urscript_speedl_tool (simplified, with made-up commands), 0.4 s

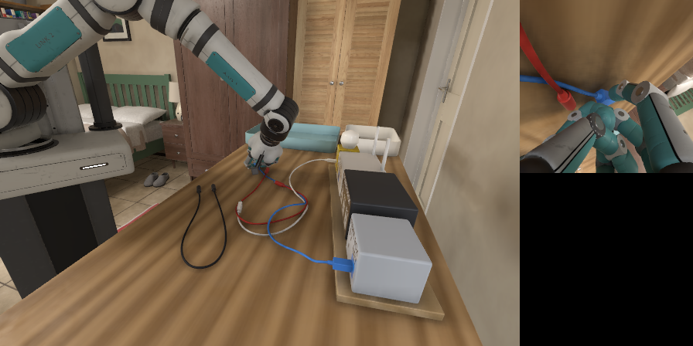R -7 301 776, -24 74 63, -26 -67 70, 23, tips 0 32 89, 17 -5 147, -3 -11 124, 8 -14 107, -17 -6 147. Base. Camera 1162, 0 40 92, 100 -1 0

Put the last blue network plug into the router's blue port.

speedl(in_tool([0.000, -0.003, 0.003, 0.00, 0.00, 0.00]), a=5)
rq_move(204)
set_thumb([0.000, 0.000, 0.000])
set_index([-0.035, 0.010, -0.015])
set_middle([0.000, 0.000, 0.000])
set_ring([0.000, 0.000, 0.000])
set_little([0.033, 0.010, -0.012])
set_base([0.000, 0.000, 0.000])
